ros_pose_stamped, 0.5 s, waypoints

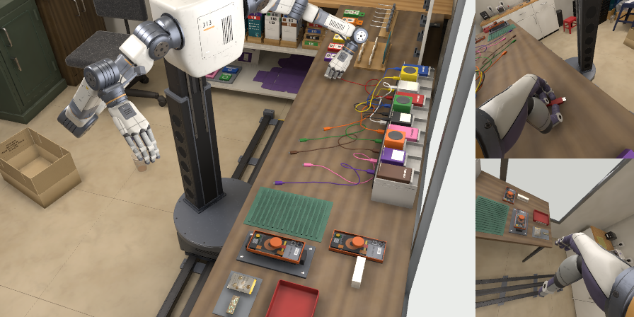R 360 -479 371, 0 0 -100, 100 0 0, 96, tips 15 -12 123, 21 106 124, 4 106 125, -13 107 122, -28 104 102. L 139 601 -5, -33 -9 -94, -24 97 0, 2, tips 18 -34 105, 19 -58 107, 6 -44 72, -10 -40 64, -21 -39 58. Base. Camera 1350 -943 1237, -58 47 -66, 67 74 -6
right_pose: {position: {x: 0.3597, y: -0.4792, z: 0.3713}, orientation: {x: -0.707, y: -0.707, z: 0.000, w: 0.000}}
right_gripper: {position: 0.0960}
right_thumb: {thumb_x: 0.0150, thumb_y: -0.0120, thumb_z: 0.1231}
right_index: {index_x: 0.0211, index_y: 0.1056, index_z: 0.1242}
right_middle: {middle_x: 0.0040, middle_y: 0.1063, middle_z: 0.1253}
right_ring: {ring_x: -0.0125, ring_y: 0.1067, ring_z: 0.1216}
right_little: {little_x: -0.0281, little_y: 0.1044, little_z: 0.1022}
left_pose: {position: {x: 0.1390, y: 0.6006, z: -0.0050}, orientation: {x: 0.121, y: -0.977, z: 0.022, w: 0.173}}
left_gripper: {position: 0.0020}
left_thumb: {thumb_x: 0.0181, thumb_y: -0.0339, thumb_z: 0.1052}
left_index: {index_x: 0.0188, index_y: -0.0583, index_z: 0.1070}
left_middle: {middle_x: 0.0061, middle_y: -0.0435, middle_z: 0.0724}
left_ring: {ring_x: -0.0099, ring_y: -0.0402, ring_z: 0.0641}
left_little: {little_x: -0.0214, little_y: -0.0391, little_z: 0.0581}
base: {forward: 0.0000, left: 0.0000, turn_left: 0.000}

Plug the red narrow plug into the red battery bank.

right_pose: {position: {x: 0.3605, y: -0.4797, z: 0.3711}, orientation: {x: -0.707, y: -0.707, z: 0.000, w: 0.000}}
right_thumb: {thumb_x: 0.0149, thumb_y: -0.0120, thumb_z: 0.1231}
left_pose: {position: {x: 0.1385, y: 0.6009, z: -0.0061}, orientation: {x: 0.121, y: -0.977, z: 0.022, w: 0.173}}
left_gripper: {position: 0.0005}
left_thumb: {thumb_x: 0.0181, thumb_y: -0.0400, thumb_z: 0.1032}
left_index: {index_x: 0.0197, index_y: -0.0503, index_z: 0.1040}
left_middle: {middle_x: 0.0061, middle_y: -0.0436, middle_z: 0.0667}
left_ring: {ring_x: -0.0098, ring_y: -0.0406, ring_z: 0.0586}
left_little: {little_x: -0.0202, little_y: -0.0400, little_z: 0.0545}
base: {forward: 0.0004, left: -0.0007, turn_left: 0.000}
